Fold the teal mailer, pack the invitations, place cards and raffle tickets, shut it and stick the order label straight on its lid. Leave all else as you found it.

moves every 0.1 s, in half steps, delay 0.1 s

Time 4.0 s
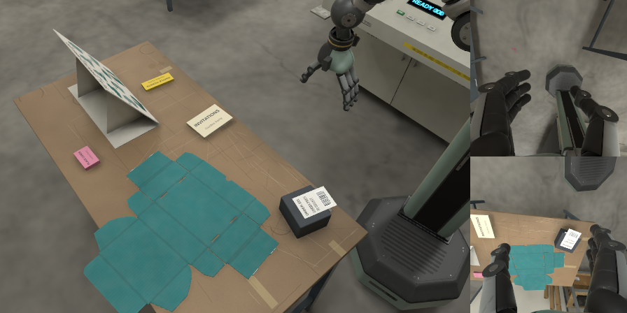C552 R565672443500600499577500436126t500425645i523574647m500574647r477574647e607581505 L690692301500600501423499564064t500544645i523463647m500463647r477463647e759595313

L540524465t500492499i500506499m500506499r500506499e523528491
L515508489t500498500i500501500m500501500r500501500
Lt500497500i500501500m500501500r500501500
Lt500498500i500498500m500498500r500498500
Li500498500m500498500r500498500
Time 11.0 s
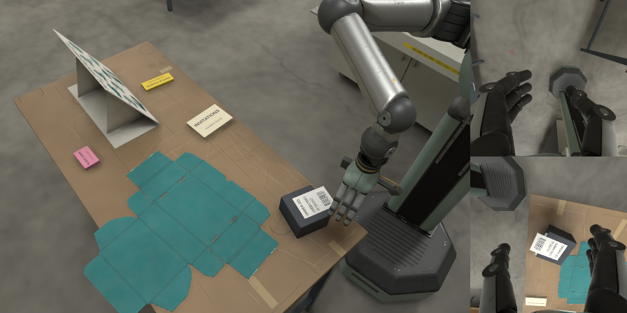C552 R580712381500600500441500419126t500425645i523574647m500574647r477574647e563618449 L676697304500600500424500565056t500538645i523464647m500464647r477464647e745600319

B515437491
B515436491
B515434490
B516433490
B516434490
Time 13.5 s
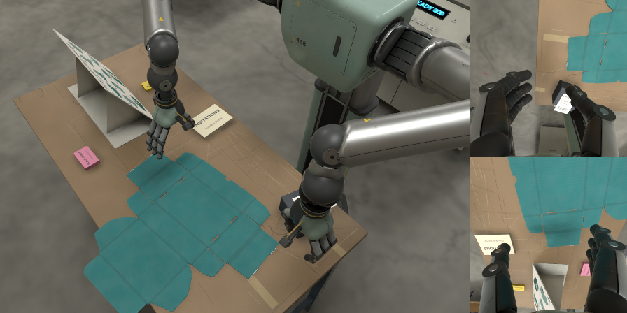C552 R451712434500600500431500428126t500425645i523574647m500574647r477574647e447618503 L536697344500600501434499575056t500538645i523464647m500464647r477464647e610600351

B547465490
B542469491
B536474492
B528479494
B521484495
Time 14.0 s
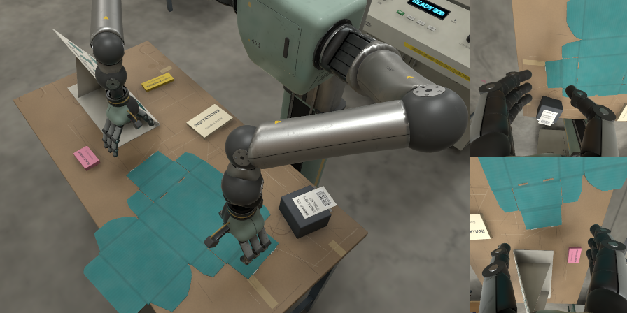C552 R420712437500600500428500430126t500425645i523574647m500574647r477574647e418618506 L502697344500600501437500577056t500538645i523464647m500464647r477464647e576600347

B513491497
hold
hold
hold
hold
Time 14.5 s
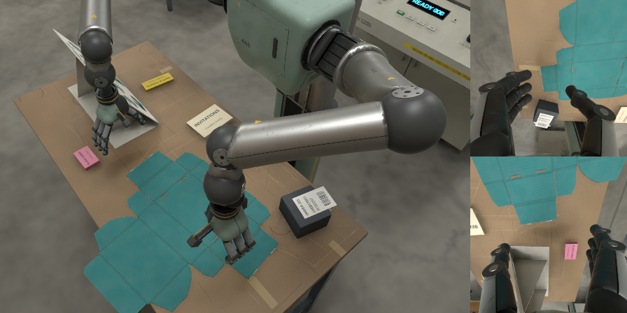C552 R415712437500600500428500431126t500425645i523574647m500574647r477574647e410618507 L496697344500600501437499578056t500538645i523464647m500464647r477464647e567600347

hold
hold
hold
hold
hold
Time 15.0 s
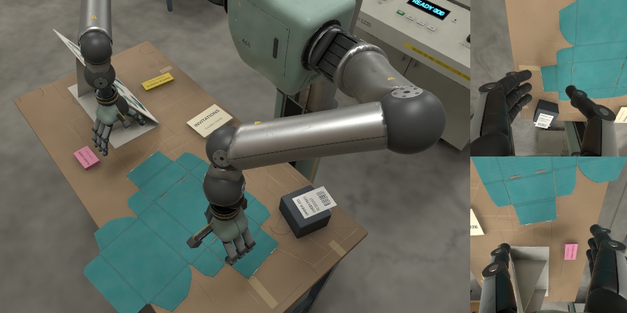C552 R415712437500600500428500431126t500425645i523574647m500574647r477574647e411618506 L496697343500600501437499578056t500538645i523464647m500464647r477464647e567600347

hold
R470512502500502500500t500502500i500498500m500498500r500498500e503492490
R438526502t500505500i500495500m500495500r500495500e503494488
R426530501500504500500t500508500i500492500m500492500r500492500e499508490
R428530500t500510500i500490500m500490500r500490500e497520488
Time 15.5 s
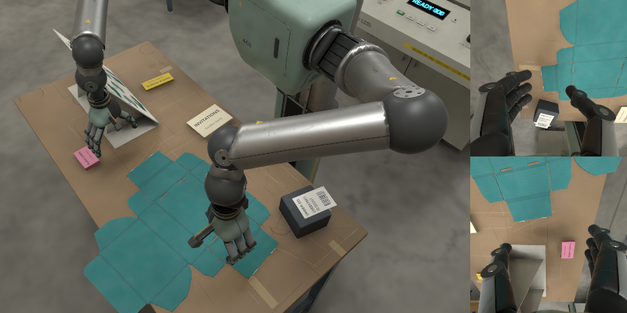C552 R407716437500600501427500432123t500428645i523570647m500570647r477570647e411617506 L496697343500600501437499578056t500538645i523464647m500464647r477464647e567600347

R428530502498502500500t500510500i500490500m500490500r500490500e497522488
R432530506498502500500t500508499i500490499m500490499r500490499e497528488
R435530514t500506499i500490499m500490499r500490499e497530488
R437532522500502502500t500506500i500490500m500490500r500490500
R440534530t500507500i500495500m500495500r500495500
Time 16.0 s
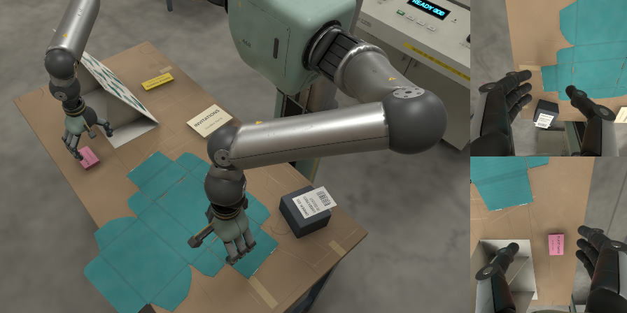C552 R387725439501600500425501433095t500441645i523553646m500553646r477553646e410623503 L496697344500600501437499578056t500538645i523464647m500464647r477464647e567600347

R444538537t500508500i500496500m500496500r500496500
R451538543t500499500i500498500m500498500r500498500
R457542543t500507500i500493500m500493500r500493500
R468554534t500500499i500499500m500499500r500499500
R481560519t500504499
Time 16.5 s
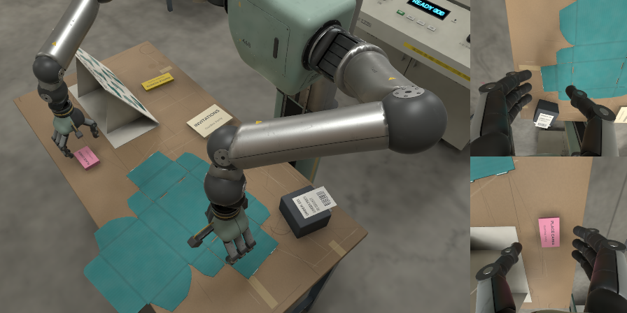C552 R373736449500600500425500434081t500447645i523546646m500546646r477546646e409630505 L496697344500600501437499578056t500538645i523464647m500464647r477464647e567600347

R493540510t500503500
R500512502
Rt500502500
hold
hold
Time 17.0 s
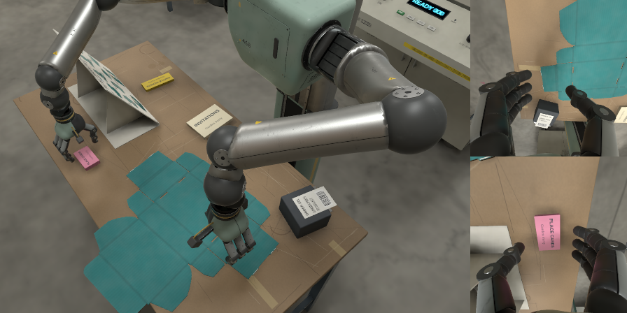C552 R371743450500600500425500434080t500450645i523547646m500547646r477547646e409636504 L496697344500600501437499578056t500538645i523464647m500464647r477464647e567600347

hold
R498532506500502500500e503516482
R498562508e507536478
R500562506e507550484
R500546504e507544490
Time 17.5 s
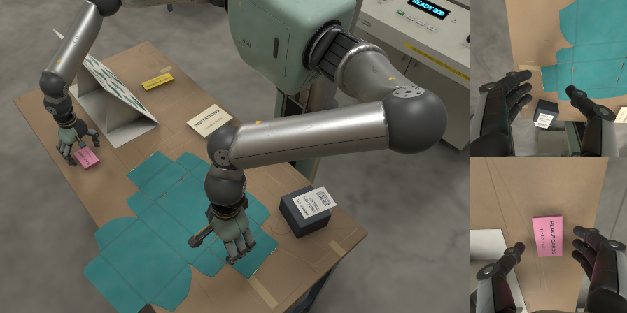C552 R371752451500600501425500434079t500451645i523548646m500548646r477548646e409639502 L496697344500600501437499578056t500538645i523464647m500464647r477464647e567600347

R502536502498500500500e505536488
R502528502
R502518502
hold
hold
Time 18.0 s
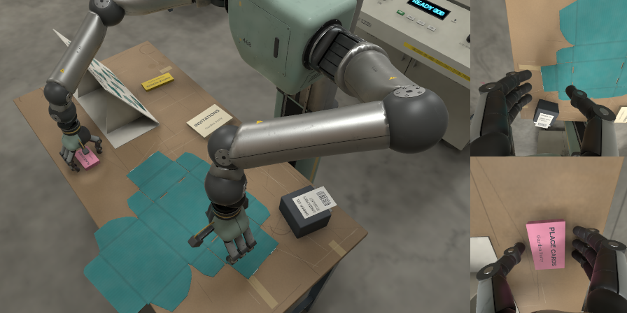C552 R370759451499600499424499434079t500451645i523547646m500547646r477547646e410646501 L496697344500600501437499578056t500538645i523464647m500464647r477464647e567600347

hold
Rt500503500i500496500m500496500r500496500
R502504504t500507500i500493500m500493500r500493500
Rt500511500i500489500m500489500r500489500
Rt500512500i500487500m500487500r500487500
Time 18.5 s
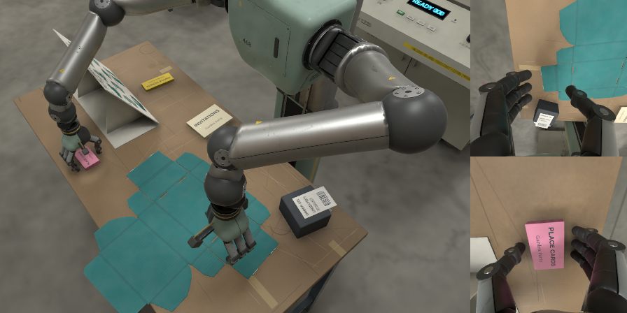C552 R370759451499600499424499434073t500453645i523544646m500544646r477544646e410646501 L496697344500600501437499578056t500538645i523464647m500464647r477464647e567600347

Rt500510500i500488500m500488500r500488500
Rt500511500i500488500m500488500r500488500
Rt500512500i500496500m500496500r500495500
Rt500504500i500500501m500500501r500496500
Rt500506499i500498500m500498500r500498500
R502506504t500512498i500493499m500493499r500494499
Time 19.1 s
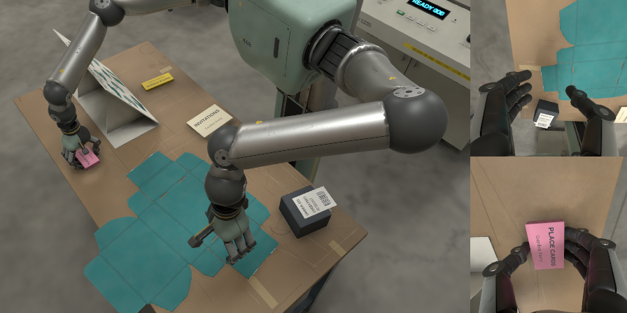C552 R370759451500600499425499434052t500462645i523532646m500532646r477532646e410646501 L496697344500600501437499578056t500538645i523464647m500464647r477464647e567600347

Rt500518496i500490498m500490498r500491498
hold
Rt500518496i500490498m500490498r500490498
R504504506
hold
R504502506
hold
R502500504
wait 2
R504498506
hold
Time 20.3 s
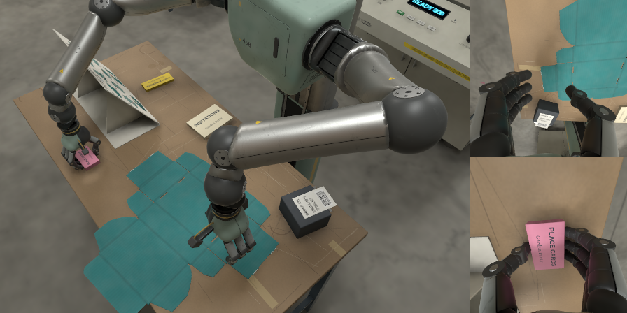C552 R370759451500600499425499434050t500464645i523531646m500531646r477531646e410646501 L496697344500600501437499578056t500538645i523464647m500464647r477464647e567600347

hold
hold
R500476502
R502452502
R504422498
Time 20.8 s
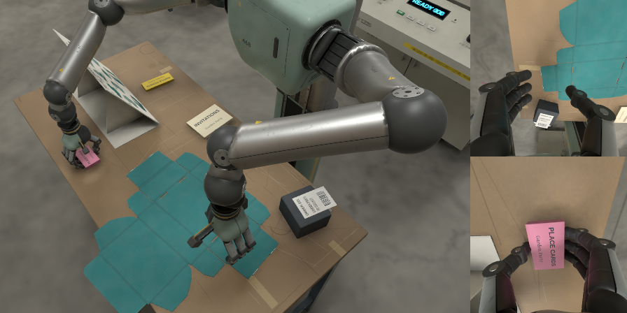C552 R370757452500600500425500434050t500464645i523531646m500531646r477531646e410645502 L496697344500600501437499578056t500538645i523464647m500464647r477464647e567600347

R514406493
R536418472
R561446450502498500500e503470476
R576472435e507484457
R584486433500496500500e509490455
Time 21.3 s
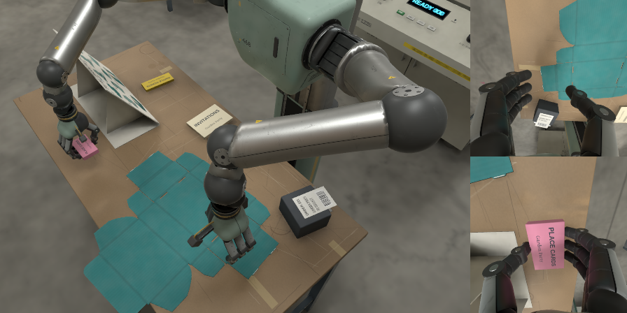C552 R377738445500600500425499434050t500464645i523531646m500531646r477531646e409634505 L496697344500600501437499578056t500538645i523464647m500464647r477464647e567600347

R589492444
R596494462500498500500
R602498500500498498500
R598500534
R586502561e491500551
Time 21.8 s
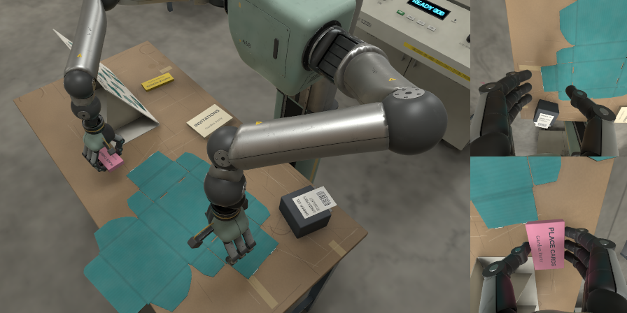C552 R402736433500600500427500432050t500464645i523531646m500531646r477531646e410633500 L496697343500600501437499578056t500538645i523464647m500464647r477464647e567600347

R579504575
R575504582
R573504584
R573504584e499506556
R569504578e501504548
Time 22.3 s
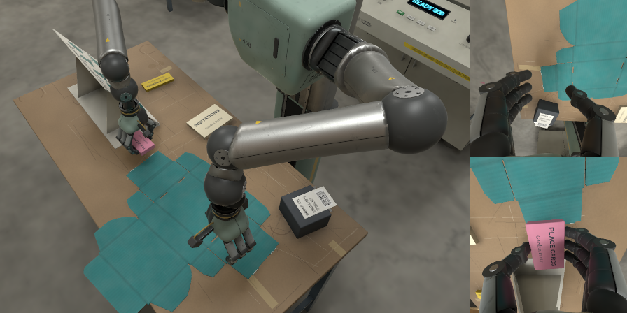C552 R424737452500600500427499432050t500464645i523531646m500531646r477531646e408634517 L496697344500600501437499578056t500538645i523464647m500464647r477464647e567600347

R543500547e501500524
R515500515e500502504
hold
hold
hold
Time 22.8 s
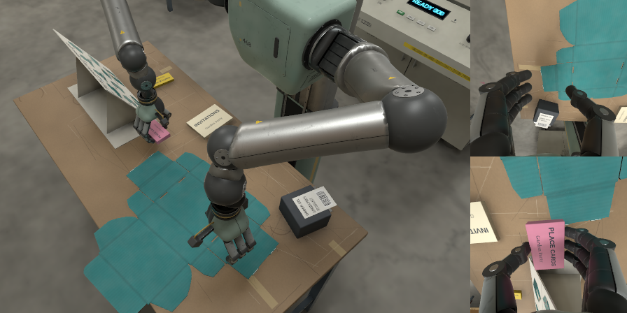C552 R433738463500600500427500432050t500464645i523531646m500531646r477531646e408635523 L496697344500600501437499578056t500538645i523464647m500464647r477464647e567600347

hold
B497500500
B487500500
B474500501
B461501501
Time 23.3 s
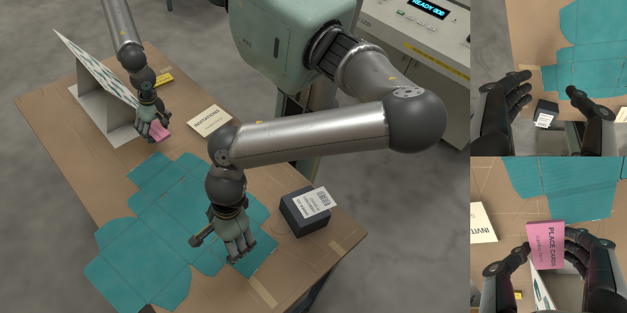C552 R434738464500600500427501432050t500464645i523531646m500531646r477531646e410634525 L497697344500600501437499578056t500538645i523464647m500464647r477464647e569600348

B450501502
B442501502
B438501502
B439501501
R496502498 B441501501
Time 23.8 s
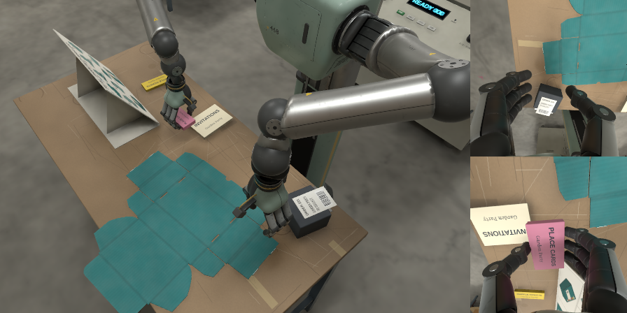C552 R457738480500600500427500432050t500464645i523531646m500531646r477531646e431634541 L521696362500600500437499577056t500538645i523464647m500464647r477464647e591600365

B448501502
B458501502
B470500501
B483500500
hold
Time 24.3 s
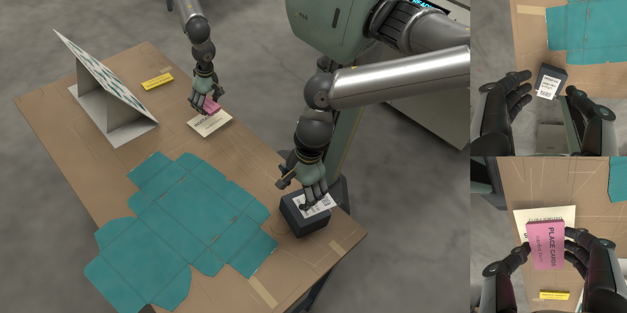C552 R478738496500600500427500431050t500464645i523531646m500531646r477531646e451635556 L542696378500600500436499577056t500538645i523464647m500464647r477464647e611600381

hold
hold
hold
hold
hold
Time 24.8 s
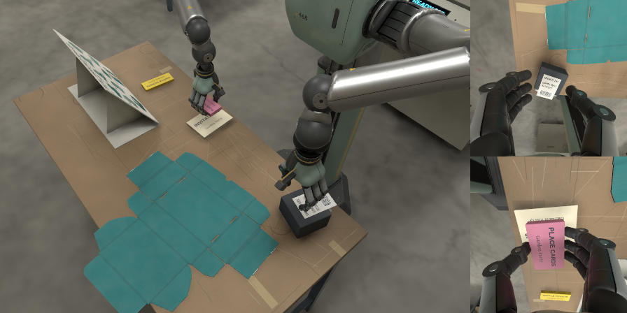C552 R477738496500600500427500431050t500464645i523531646m500531646r477531646e452635556 L541697377500600501436499577056t500538645i523464647m500464647r477464647e612600382

hold
hold
hold
hold
R502532502
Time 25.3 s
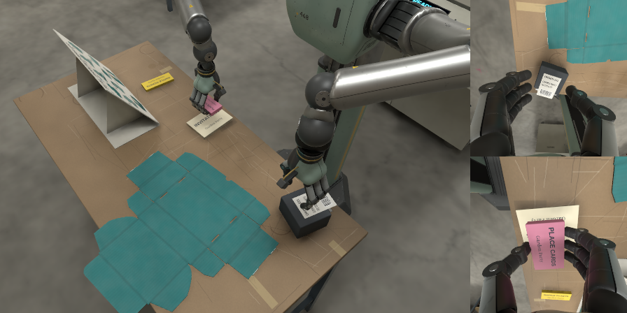C552 R478738496500600500427500431050t500464645i523531646m500531646r477531646e452635557 L542697378500600501436499577056t500538645i523464647m500464647r477464647e613600382

R502564500
R502570500
R500558500
R500542502
R502524502
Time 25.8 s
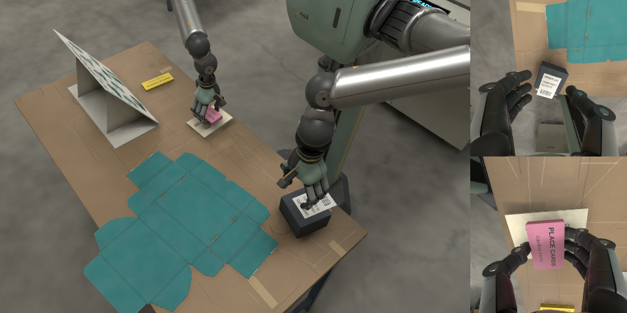C552 R478752496500600501427501431050t500464645i523531646m500531646r477531646e452643554 L542697378500600501436499577056t500538645i523464647m500464647r477464647e613600382

R502510502e500504496
Re500496494
hold
hold
Rt500513498i500492499m500493499r500493499
